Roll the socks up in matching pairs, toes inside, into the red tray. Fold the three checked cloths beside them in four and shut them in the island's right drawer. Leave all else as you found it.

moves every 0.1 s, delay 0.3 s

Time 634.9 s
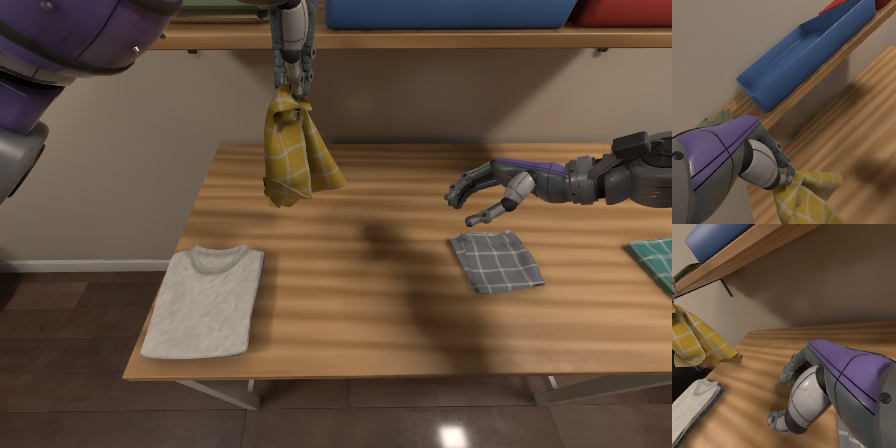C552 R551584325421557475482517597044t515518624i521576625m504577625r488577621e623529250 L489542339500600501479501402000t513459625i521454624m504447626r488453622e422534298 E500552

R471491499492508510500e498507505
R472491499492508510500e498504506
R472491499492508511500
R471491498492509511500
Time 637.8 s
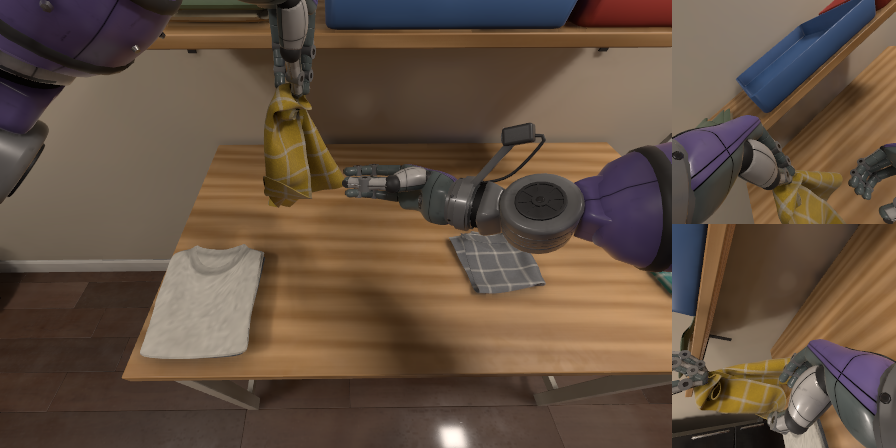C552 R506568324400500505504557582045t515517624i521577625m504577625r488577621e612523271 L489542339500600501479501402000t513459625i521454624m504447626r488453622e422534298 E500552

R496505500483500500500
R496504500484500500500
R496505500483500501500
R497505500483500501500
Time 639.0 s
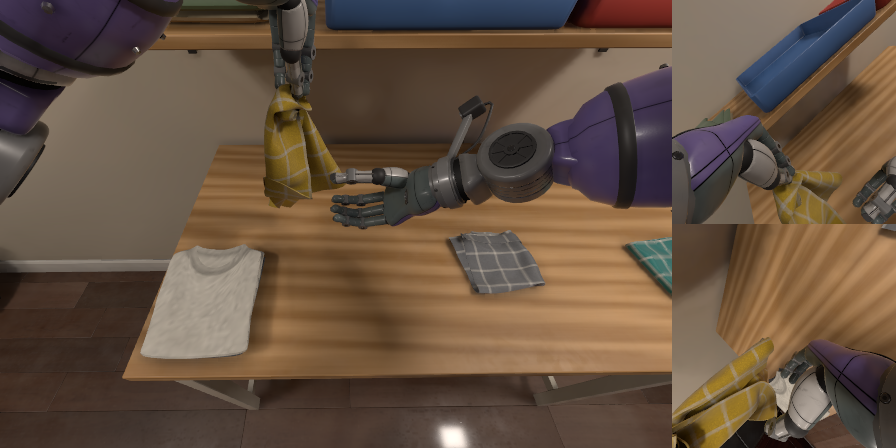C552 R501574324400499505501597524060t515510624i521584625m504585625r488585621e602512280 L489542339500600501479501402000t513459625i521454624m504447626r488453622e422534298 E500552

R493503501493500500500
hold
hold
hold
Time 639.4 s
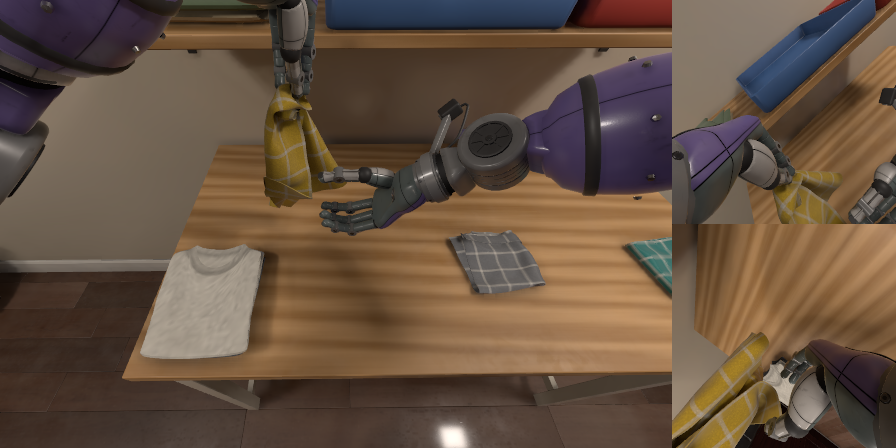C552 R497576324400500505501600509060t515510624i521584625m504585625r488585621e599514284 L489542339500600501479501402000t513459625i521454624m504447626r488453622e422534298 E500552

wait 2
R495500500
R489500499
R486500499
R485500499e491500508
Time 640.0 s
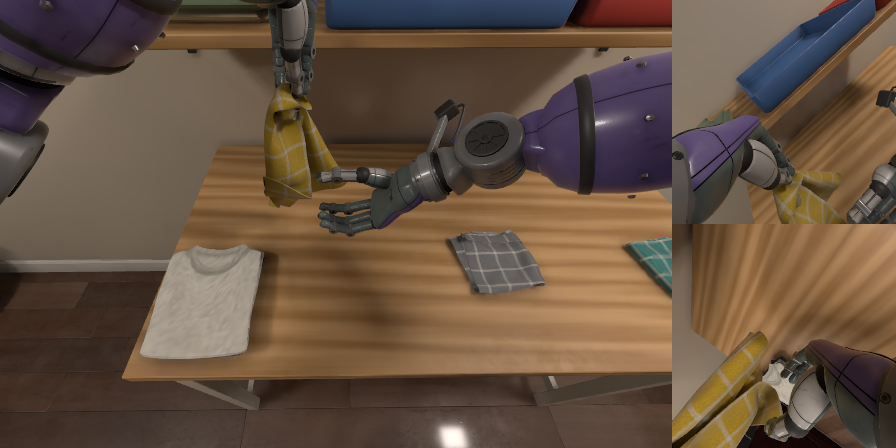C552 R496576324400500505500600509060t515510624i521584625m504585625r488585621e599514284 L489542339500600501479501402000t513459625i521454624m504447626r488453622e422534298 E500552

R486500500e491501508
R487500500e491501507 Le500501500
R492499500
hold
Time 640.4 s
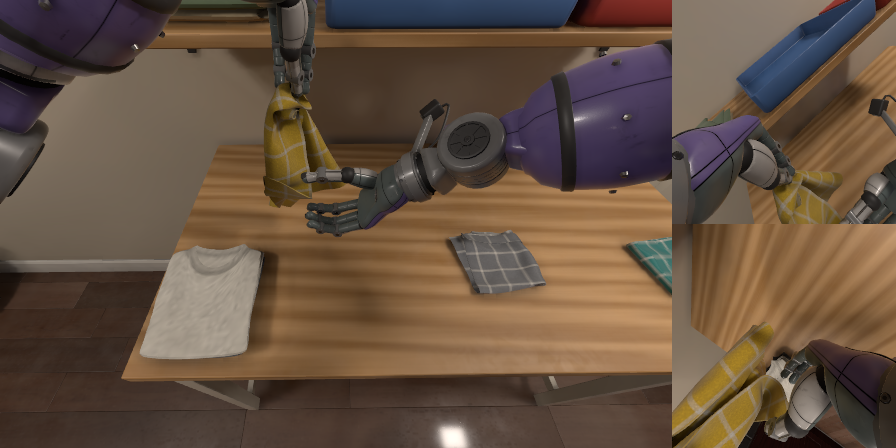C552 R490575323400500505501600509060t515510624i521584625m504585625r488585621e595513287 L489541339500600501479501402000t513459625i521454624m504447626r488453622e422534298 E500552

hold
hold
hold
Rt500505500i500497500m500497500r500497500
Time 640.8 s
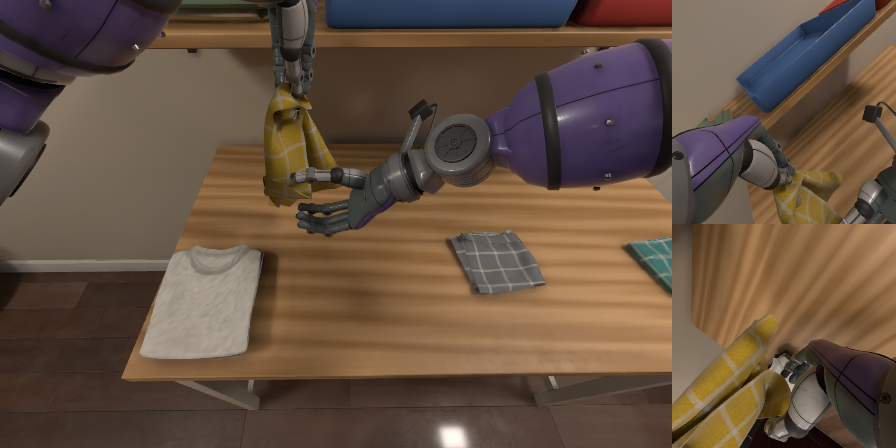C552 R488576323400500505501600509060t515510624i521584625m504585625r488585621e593513289 L489541339500600501479501402000t513459625i521454624m504447626r488453622e422534298 E500552

Rt500507500i500495500m500495500r500495500
Ri500495500m500495500r500495500
Rt500504500i500495500m500495500r500495500
Rt500503500i500495500m500495500r500495500
Rt500503500i500495500m500495500r500495500
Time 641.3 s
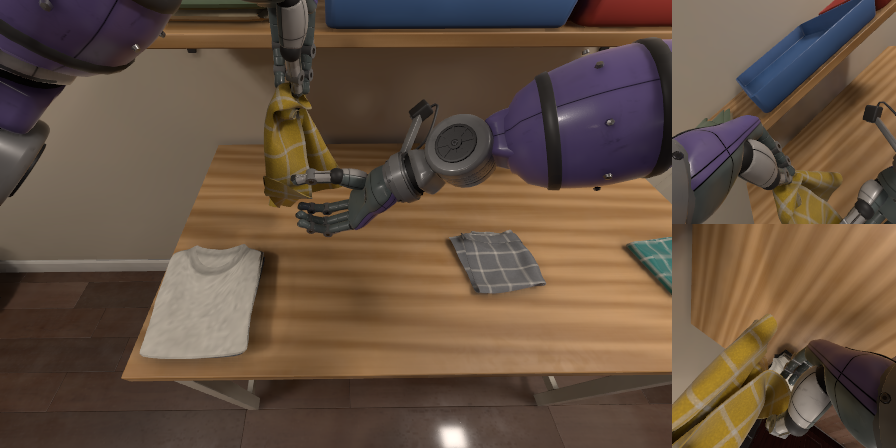C552 R488576323400500505501600509050t515515624i521580625m504580625r488581621e593513289 L489541339500600501479501402000t513459625i521454624m504447626r488453622e422534298 E500552

Rt500503500i500495500m500495500r500495500
Rt500503500i500495500m500495500r500495500
Rt500503500i500495500m500495500r500495500
Rt500504500i500495500m500495500r500495500
